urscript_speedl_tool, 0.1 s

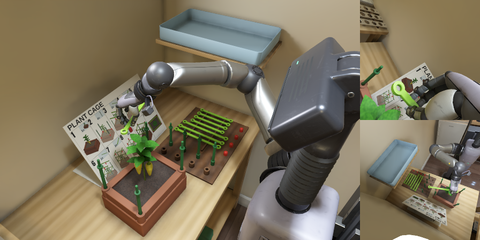R -144 537 617, -1 100 1, -96 -1 29, 6, tips 12 30 104, 21 49 105, 4 49 105, -9 31 51. Base. Camera 1657, 1 65 76, 100 -1 0

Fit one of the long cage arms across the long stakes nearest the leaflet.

speedl(in_tool([0.112, 0.110, 0.075, 0.02, -0.09, 0.53]), a=5)
rq_move(255)
set_thumb([0.000, 0.000, 0.000])
set_index([0.000, 0.000, 0.000])
set_middle([0.000, 0.000, 0.000])
set_ring([0.000, 0.000, 0.000])
set_base([0.000, 0.000, 0.00])
